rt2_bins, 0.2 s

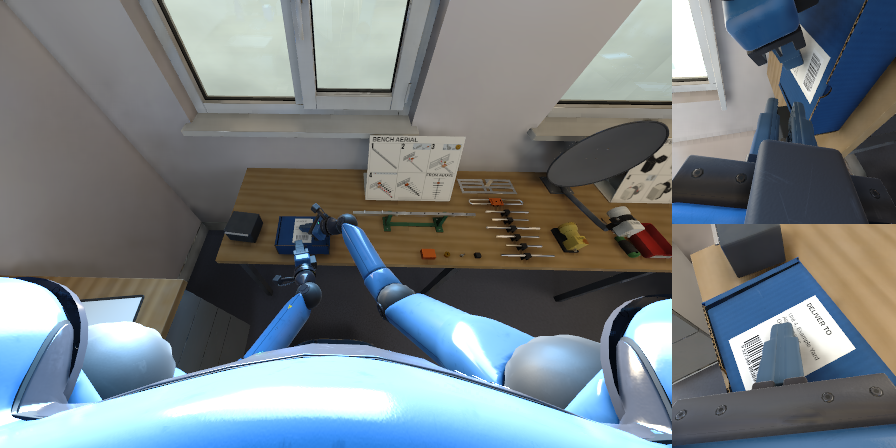R 587 149 97, 27 78 -57, 95 -32 1, 0. L 484 149 141, 90 28 -33, -35 0 -94, 14. Base. Camera 99 2 874, 55 2 -83, 3 -100 0

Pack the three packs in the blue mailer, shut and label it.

0 122 128 134 128 128 128 255 128 128 128 128 128 128 216 128 128 128
